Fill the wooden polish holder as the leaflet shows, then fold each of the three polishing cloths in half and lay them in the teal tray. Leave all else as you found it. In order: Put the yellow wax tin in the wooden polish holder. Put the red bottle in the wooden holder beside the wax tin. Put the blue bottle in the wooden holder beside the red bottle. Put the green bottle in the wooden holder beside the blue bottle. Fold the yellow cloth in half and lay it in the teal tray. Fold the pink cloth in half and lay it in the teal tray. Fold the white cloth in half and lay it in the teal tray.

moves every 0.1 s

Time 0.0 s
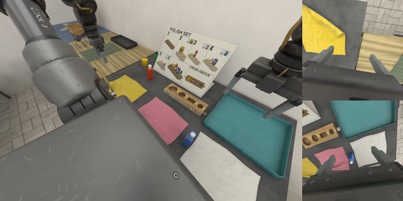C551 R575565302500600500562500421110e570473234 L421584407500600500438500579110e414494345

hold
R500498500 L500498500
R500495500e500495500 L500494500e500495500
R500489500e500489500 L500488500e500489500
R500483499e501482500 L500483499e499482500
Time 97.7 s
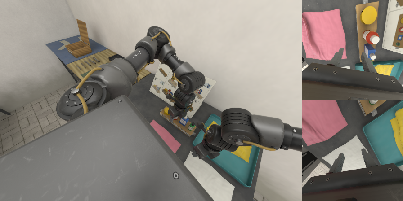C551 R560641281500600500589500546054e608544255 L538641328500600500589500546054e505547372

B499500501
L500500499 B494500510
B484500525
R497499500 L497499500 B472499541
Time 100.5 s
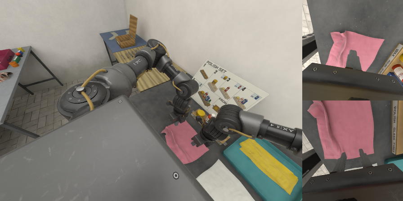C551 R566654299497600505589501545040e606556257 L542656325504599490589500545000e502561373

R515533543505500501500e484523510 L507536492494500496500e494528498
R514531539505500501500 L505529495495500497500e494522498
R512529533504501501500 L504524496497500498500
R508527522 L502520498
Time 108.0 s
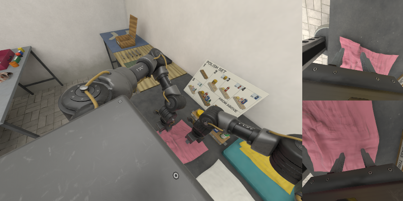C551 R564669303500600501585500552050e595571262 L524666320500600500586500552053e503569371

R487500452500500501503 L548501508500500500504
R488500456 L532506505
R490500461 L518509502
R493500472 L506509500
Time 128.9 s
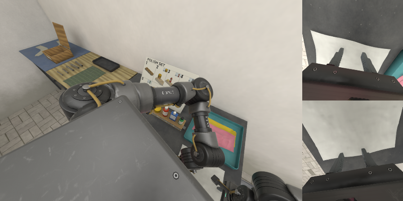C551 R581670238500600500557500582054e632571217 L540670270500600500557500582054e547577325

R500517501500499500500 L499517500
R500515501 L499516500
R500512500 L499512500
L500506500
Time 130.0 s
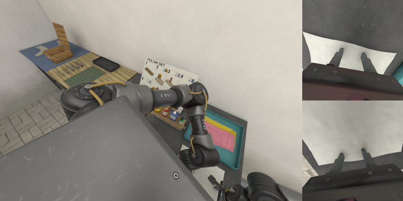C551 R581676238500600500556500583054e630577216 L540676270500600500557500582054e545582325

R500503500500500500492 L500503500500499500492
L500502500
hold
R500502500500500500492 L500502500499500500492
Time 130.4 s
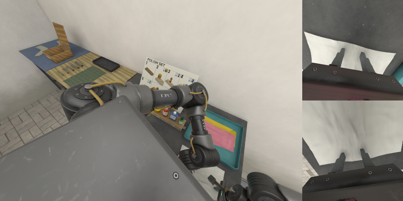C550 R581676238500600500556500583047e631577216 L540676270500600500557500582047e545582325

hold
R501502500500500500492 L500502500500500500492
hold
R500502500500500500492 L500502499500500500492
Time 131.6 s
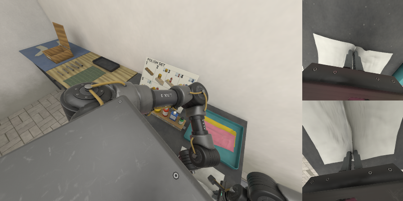C550 R581676238500600500556500583009e631577216 L540676270499600500557501582004e545582325

R501503500
R501503500500500500497 L501502502
hold
R501502500500500500497
hold
R501503500500500500497
hold
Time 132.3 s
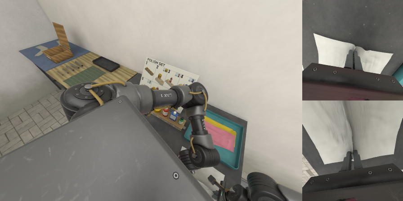C550 R581676238500600500556500583009e631577216 L540676269500600499557501582002e545582325

hold
R502494501499501500497 L501494503
R502485502498501501500 L502484503
R503472504497500502497 L502470503
R504462504495500503497 L502460503e512460499
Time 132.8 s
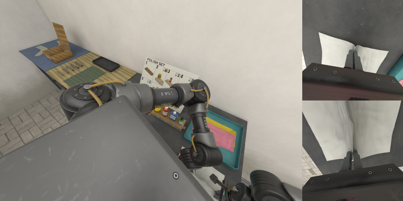C551 R581672238499600498557502582008e631572217 L540672270500600500557500582002e546578326

R505452506494500504497 L502451503e515443496
R506448507494500504500 L504448505
R511449512494501504500 L510449511
R516454518495501504500e501454500 L517454519e493461522
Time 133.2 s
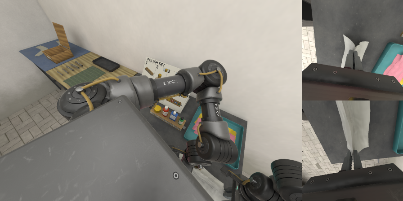C550 R585651242493599490556512582008e633554219 L543650273500600500557500582002e550556328

R525465529499501500500 L525466529e484471529
R531476537505501496500 L532478537500501500500
R536488542509501494500 L536491542
R538497543509500494500 L537498542
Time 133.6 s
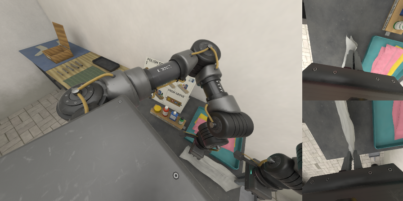C551 R596640255496600495558507581008e633542218 L554639286500600500558500582002e543547340

R537506542506500496500 L535507541
R534513540e495507515 L533513541
R529517538e492509521 L529517539
R525518535501500499500 L525518535
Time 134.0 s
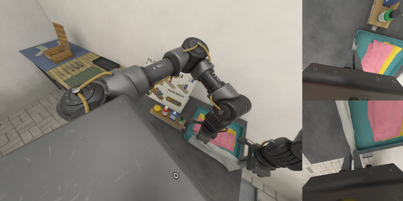C550 R608643270499600500558501582008e631545223 L566643300500600500558500582002e537549348

R522518531 L522518531
R521517529 L521517529
R520518527 L520517528
R520519526501500499500 L519519527e502507498
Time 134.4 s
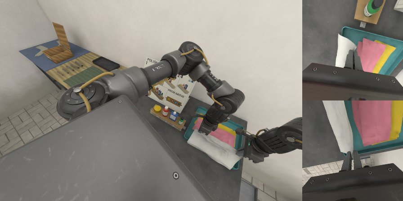C550 R618650284499600500558500582008e627550232 L576651314500600500558500582002e536553349

R518521525502500498500 L518520525e504510496
R517522524504500496497 L517520523
R516523523505500496500 L515522522
R516522522505500496500 L515522521
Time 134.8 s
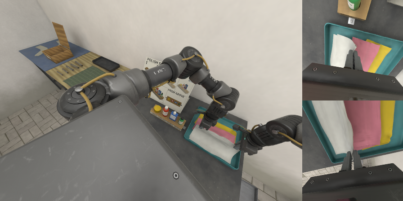C551 R625659293503600504558495582008e623557238 L583659324500600500558500582002e537558348

R515523521505500497500 L515523521
R514522520505500496500 L514522520
R512518516504501497500 L512518517
R508513512503500498500 L508513511
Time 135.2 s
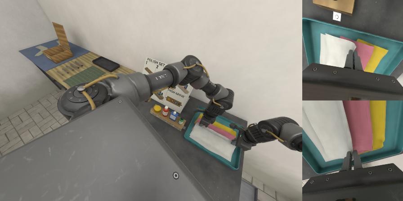C551 R630667301507599510557488581008e618565243 L588667331500600500557500582002e538564344

R505507507 L505506506
R501503502501500499500 L501502502
hold
hold
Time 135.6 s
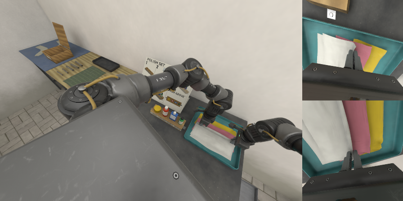C551 R632669303508599511557486581008e617567244 L590669333500600500557500582002e539566343

hold
R500500500500500500516 L500500500500501500522
hold
hold
hold
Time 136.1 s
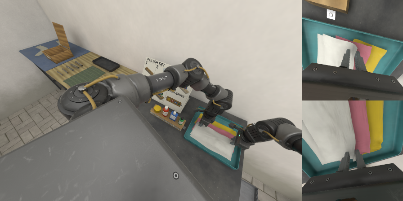C551 R632669303508599511557486581019e617567244 L590669333500600500558500581016e539566343

hold
hold
R502499504 L501500502
R507499510 L504500505
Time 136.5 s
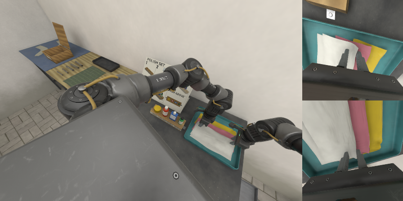C550 R632669304508599511557486581024e617567244 L590669334500600500558500581024e539566343

R511494515 L507499510
R511486516 L510499514
R509473510 L510494514
R504460501e510467495 L507485510
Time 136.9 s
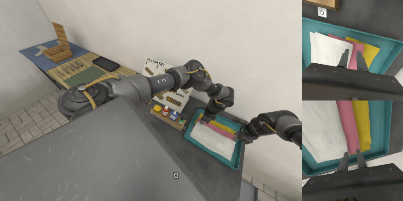C551 R636664309508599511557486581024e613565249 L593668338500600500558500581024e541566340

R502457484500502500510 L504475506
R498467465499503501500 L501468502
R496479451498505502519 L496466499500500500507e495472512
R495486446498505502500 L490467495500502500500
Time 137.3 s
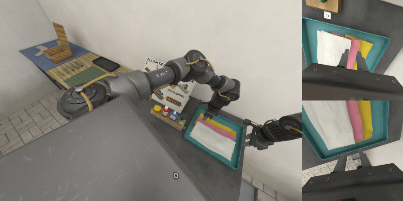C551 R636650295508599510561488578043e624553237 L593656339500600500558500581029e540558344

R495488444498505502514 L482470491500504500519
R494489444497505502500 L476475488500506500500
R494488445497505502508 L473479486500506501511
R494488445498505502500 L472481485500507501500
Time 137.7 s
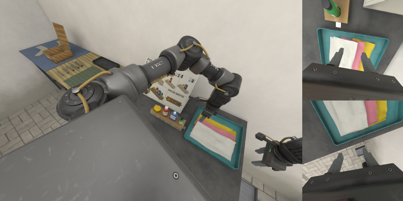C551 R634646276506600507566491574060e633547218 L586647335500600500564499577054e534549351

R495489444498505502500e514487451 L471480485500507501506
R495489444498505502500e510487454 L471480484499507500500
R494488444498505503500 L471480484499506500500
R494488446498505503500 L471482485500506500500e487482510
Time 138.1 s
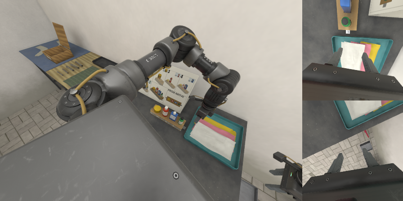C551 R632641254504600505571494570060e638542198 L574639329500600500571500571060e527542357

R494488446498505502500 L472482485500507501500
R495489445498505502500 L474483485500507501500
R495490446498505502500 L477484487500505501500
R496490452498504502500 L481487490500504500500
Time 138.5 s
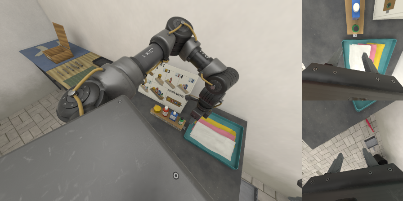C550 R630636230502600502577497564060e639540178 L563632323500600501577499564060e523536360

R496491462498503502500 L485490493499503500500
R497494473498502501500 L489493495499503501500
R498497485499502501500 L493496497
R500499494
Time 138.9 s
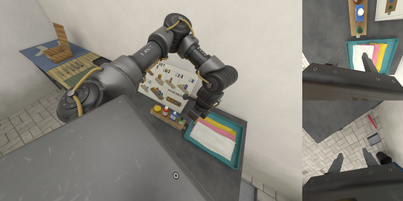C551 R629634220500600501579500562060e637539166 L559629321500600500579500561060e522534361

L500500500500500500500
hold
hold
R499499500
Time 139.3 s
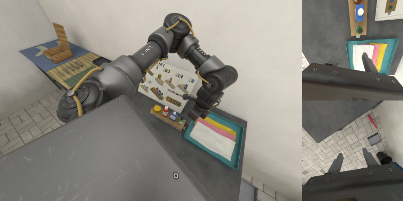C551 R629634220500600500579500562060e637539165 L559629321500600500579500561060e522534361

hold
hold
hold
hold
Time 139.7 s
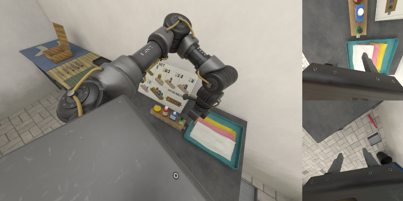C551 R629634220500600500579500562060e637539165 L559629321500600500579500561060e521534361

hold
hold
hold
hold
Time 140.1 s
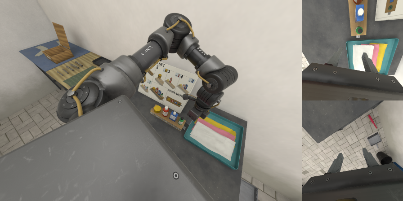C551 R629634220500600500579500562060e637539165 L559629321500600500579500561060e522534361

done
